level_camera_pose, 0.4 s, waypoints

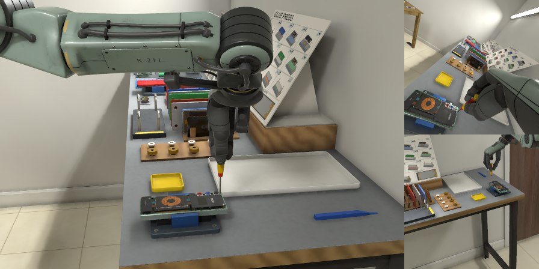R 36 291 689, -1 99 10, 2 -10 99, 1, tips 21 45 148, 31 67 150, 8 63 149, -14 51 69. Base. Camera 425, 0 35 94, 100 0 0
R509573422499599510502490599001t500500500i500500500m500500500r500500500 B500500500

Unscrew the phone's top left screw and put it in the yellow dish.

R510573422495600508471491595000t501506498i498494498
